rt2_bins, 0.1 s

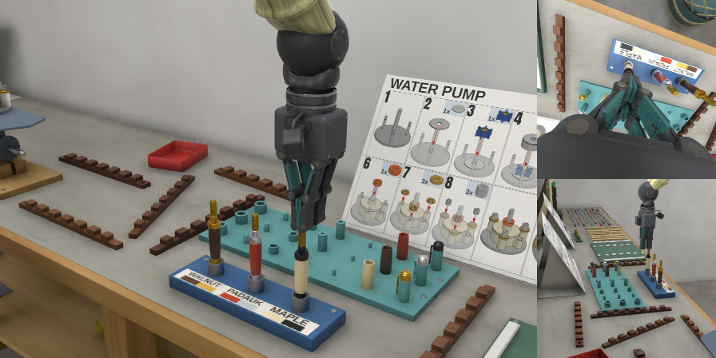R 732 -331 161, 0 0 -100, -18 98 0, 0. Base. Camera 185 -852 509, 63 69 -37, 74 -67 0

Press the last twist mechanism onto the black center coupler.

0 128 128 126 128 128 128 255 128 128 128
